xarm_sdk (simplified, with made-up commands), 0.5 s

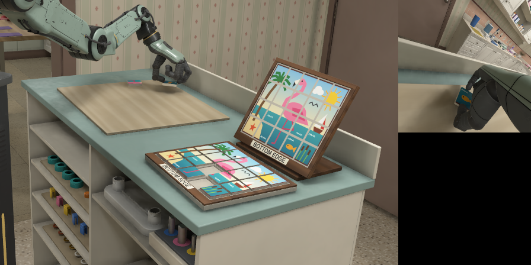R 833 -70 38, 0 0 -100, 29 -96 0, 26, tips 22 25 129, 22 88 131, 8 53 82, -14 49 73. Base. Camera -1005 -925 611, 87 35 -35, 39 -92 7
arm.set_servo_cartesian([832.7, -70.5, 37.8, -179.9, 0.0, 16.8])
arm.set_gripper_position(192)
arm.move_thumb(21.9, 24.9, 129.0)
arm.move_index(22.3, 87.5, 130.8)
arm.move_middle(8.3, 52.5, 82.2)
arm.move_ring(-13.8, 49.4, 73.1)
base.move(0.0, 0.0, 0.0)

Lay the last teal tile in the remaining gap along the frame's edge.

arm.set_servo_cartesian([772.0, -88.3, 55.0, -179.9, 0.3, 19.7])
arm.set_gripper_position(83)
arm.move_thumb(22.9, 33.8, 126.2)
arm.move_index(24.1, 77.4, 126.8)
arm.move_middle(8.3, 53.5, 79.2)
arm.move_ring(-13.8, 51.2, 70.0)
